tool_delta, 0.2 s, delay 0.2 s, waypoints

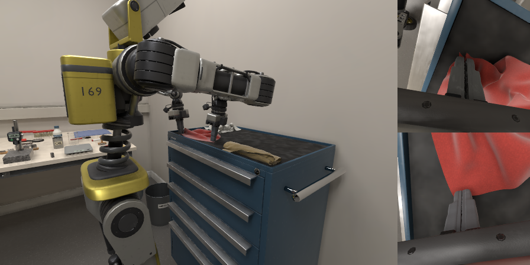R 70 205 864, -15 98 10, 58 0 82, 0. L -96 205 1021, 13 98 -12, 68 0 74, 2. Base. Camera 614, 0 20 98, 100 0 0

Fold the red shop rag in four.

R501501493500499500505 L501501502500500500503 B500500500
